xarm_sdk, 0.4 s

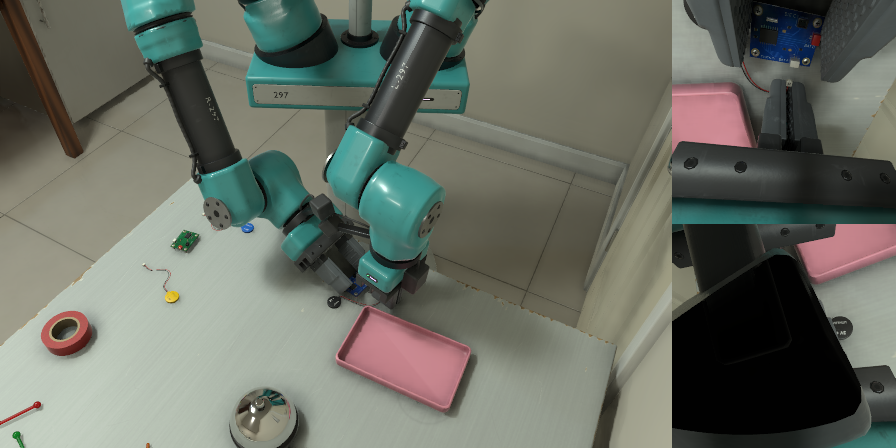R 658 16 23, 51 72 -47, 81 -59 -1, 39. L 686 69 14, -4 -6 -100, -81 59 0, 3. Camera 1184 35 666, -70 -6 -71, -7 100 -1
right.set_servo_cartesian([657.7, 15.6, 23.2, -179.0, -62.0, 53.2])
right.set_gripper_position(355)
left.set_servo_cartesian([685.8, 68.7, 14.4, -179.8, -4.1, -126.3])
left.set_gripper_position(25)

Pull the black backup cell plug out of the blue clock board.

right.set_servo_cartesian([657.6, 15.6, 23.2, -179.0, -62.0, 53.1])
right.set_gripper_position(490)
left.set_servo_cartesian([687.0, 70.2, 14.5, -179.8, -4.1, -126.3])
left.set_gripper_position(133)
